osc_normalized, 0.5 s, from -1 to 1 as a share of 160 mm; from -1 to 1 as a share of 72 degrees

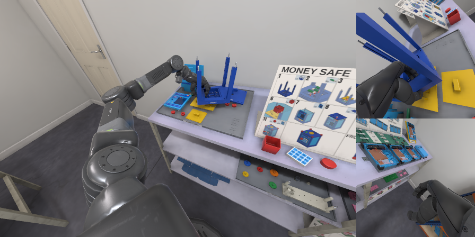R 515 -352 138, 1 -3 -100, 73 -69 2, 44, tips 15 17 124, 23 76 125, 6 77 125, -10 40 66, -22 39 60. L 530 511 93, 14 1 -99, -79 61 -11, 38, tips 14 -21 124, 24 -73 125, 6 -74 125, -10 -43 56, -22 -42 51. Base. Head 55 38. Camera 120 72 477, 35 64 -68, 81 -57 -13

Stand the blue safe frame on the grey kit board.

[0.000, 0.000, 0.000, 0.000, 0.000, 0.000, 0.07, 0.000, 0.000, 0.000, 0.000, 0.000, 0.000, 0.000, 0.000, 0.000, 0.000, 0.000, 0.000, 0.000, 0.000, 0.000, -0.048, -0.294, -0.021, -0.001, -0.002, -0.127, 0.52, 0.000, 0.000, 0.000, 0.000, 0.000, 0.000, 0.000, 0.000, 0.000, 0.000, 0.000, 0.000, 0.000, 0.000, 0.000, 0.001, 0.002, -0.001, 0.000, 0.000]
